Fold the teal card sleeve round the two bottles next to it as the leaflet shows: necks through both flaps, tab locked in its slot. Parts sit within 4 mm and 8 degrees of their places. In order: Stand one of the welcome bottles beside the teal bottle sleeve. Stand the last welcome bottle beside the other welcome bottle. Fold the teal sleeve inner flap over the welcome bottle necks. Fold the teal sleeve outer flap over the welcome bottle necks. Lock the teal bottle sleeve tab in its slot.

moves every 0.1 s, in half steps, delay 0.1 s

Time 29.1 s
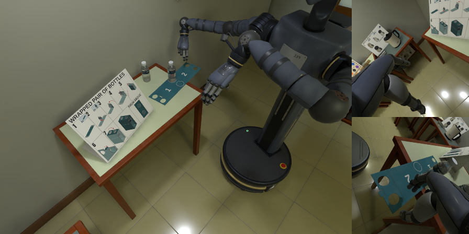C551 R505730574500600500489500401054t515512624i523581625m506581625r490540566l479539560e576680571 L532654402500600500586500551096t515512623i521394624m504394625r487393622l472396602e600619350

R453470473500516500500
R440462465500522500500
R431456460500524500500
R426454457500526500500
R426452457500526502500
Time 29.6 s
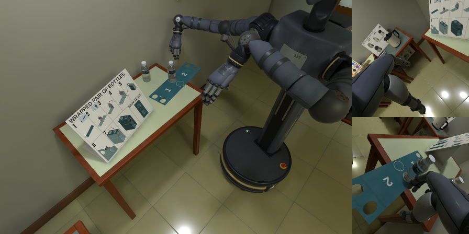C551 R486719563501600500467500406054t515512624i523581625m506581625r490540566l479539560e567677569 L532654402500600500586500551096t515512623i521394624m504394625r487393622l472396602e600619350

R426452457500526502500e461472494
R426452457498526500500e458464492
R424452457498528500500
R424454457500528502500
R424454457500526502500
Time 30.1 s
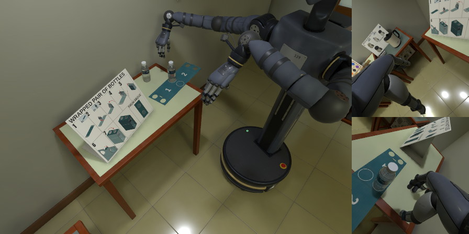C551 R466706552501600500445501417054t515512624i523581625m506581625r490540566l479539560e555668566 L532654402500600500586500551096t515512623i521394624m504394625r487393622l472396602e600619350

R426454457498526502500
R427458459500526502500
R422470455500528502500
R420484454500530502500
R426510455500526502500
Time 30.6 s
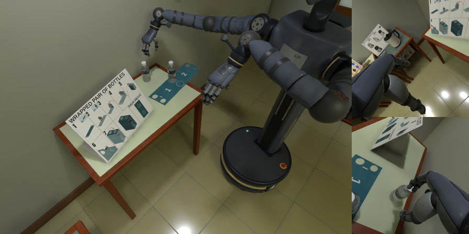C551 R447698541501600500426500432054t515512624i523581625m506581625r490540566l479539560e539664553 L532654402500600500586500551096t515512623i521394624m504394625r487393622l472396602e600619350

R439532461500522502500
R457536472500518500500 L500500500
R471530484500512500500
R487518492
hold
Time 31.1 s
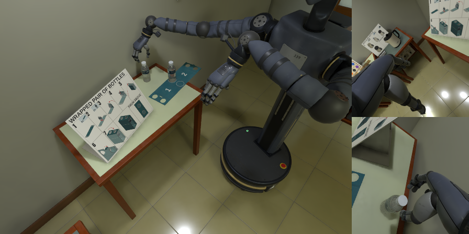C551 R436705535501600499418500443054t515512624i523581625m506581625r490540566l479539560e532665543 L531654402500600500586500551096t515512623i521394624m504394625r487393622l472396602e600619350

R500500498502500502500
hold
hold
R500516500
R500532498t500504500i500496500m500496500
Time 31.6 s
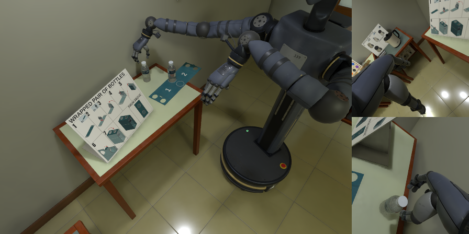C551 R436707535500600500418500443054t515512624i523581625m506581625r490540566l479539560e532666543 L532654402500600500586500551096t515512623i521394624m504394625r487393622l472396602e600619350

R500536498t500505500i500495500
R500530500t500505500i500495500m500496500
R502518500i500499500m500499500
Rt501508499i500497500m500497500r500500498l500501498
Rt500501500i500499500m500499500r499500500l500501500
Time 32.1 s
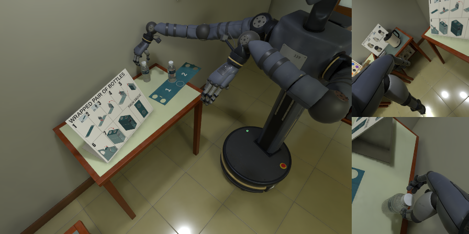C551 R436713535500600500418500443042t515519624i523576625m506576625r490540566l479539559e532668542 L532654402500600500586500551096t515512623i521394624m504394625r487393622l472396602e600619350

R500498500t500506499i500495499m500497499r500500499l500500499
Rt500503500i500495500m500496500r500500501l500500501
hold
Rt500502501i500497501m500497501l500500501
Rt500503500i500496500m500496500
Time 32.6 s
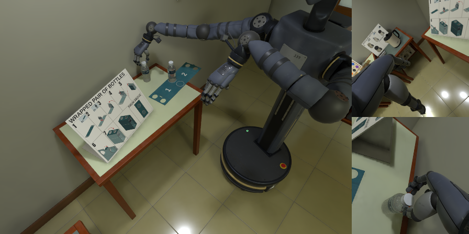C551 R436713535500600500418500443032t515523624i523570625m506571625r490540566l478539559e532668542 L532654402500600500586500551096t515512623i521394624m504394625r487393622l472396602e600619350

Rt500503500i500495500m500496500
Rt500499500i500494500m500496500
Ri500495500m500496500
Ri501500500m500496500
Rm500496500
